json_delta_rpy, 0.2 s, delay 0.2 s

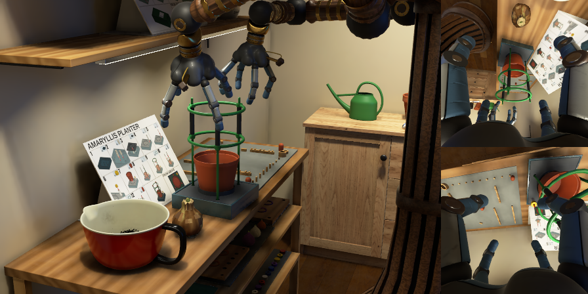R 541 140 362, 22 -1 -98, 70 70 15, 137, tips 0 -82 179, 75 0 179, 0 75 179, -72 0 179. L 471 557 397, 13 -37 -92, 46 85 -28, 195, tips 0 110 179, 110 0 179, 0 -110 179, -110 0 179. Base. Camera -415 1949 775, 48 -83 -29, -86 -50 0

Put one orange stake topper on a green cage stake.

{"right": {"position": {"x": 15.3, "y": -32.0, "z": -26.7}, "rotation": {"roll": 0.0, "pitch": -3.3, "yaw": -0.9}, "grip": 0.54, "thumb": {"thumb_x": 0.0, "thumb_y": 6.2, "thumb_z": 0.0}, "index": {"index_x": -6.9, "index_y": 0.0, "index_z": 0.0}, "middle": {"middle_x": 0.0, "middle_y": -7.0, "middle_z": 0.0}, "ring": {"ring_x": 7.1, "ring_y": 0.0, "ring_z": 0.0}}}
